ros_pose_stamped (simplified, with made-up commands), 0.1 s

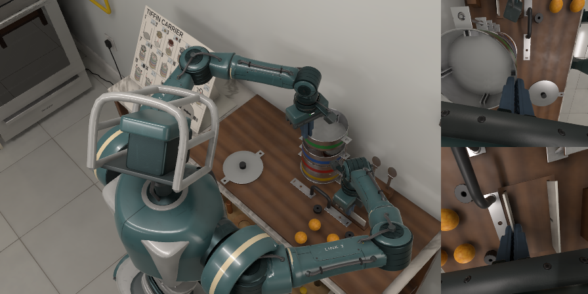R 493 -174 44, 1 0 -100, 100 -1 1, 2. L 511 16 230, 2 -1 -100, -97 25 -2, 4. Base. Camera -217 -587 1378, 36 51 -78, 74 -67 -10
right_pose: {position: {x: 0.4929, y: -0.1738, z: 0.0440}, orientation: {x: 0.709, y: 0.705, z: 0.005, w: 0.001}}
right_gripper: {position: 0.0022}
left_pose: {position: {x: 0.5106, y: 0.0157, z: 0.2298}, orientation: {x: -0.611, y: 0.792, z: -0.011, w: 0.004}}
left_gripper: {position: 0.0036}
base: {forward: 0.0000, left: 0.0000, turn_left: 0.000}

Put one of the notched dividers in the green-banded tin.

right_pose: {position: {x: 0.4928, y: -0.1738, z: 0.0440}, orientation: {x: 0.709, y: 0.705, z: 0.005, w: 0.002}}
right_gripper: {position: 0.0001}
left_pose: {position: {x: 0.5106, y: 0.0157, z: 0.2258}, orientation: {x: -0.611, y: 0.792, z: -0.012, w: 0.005}}
left_gripper: {position: 0.0000}
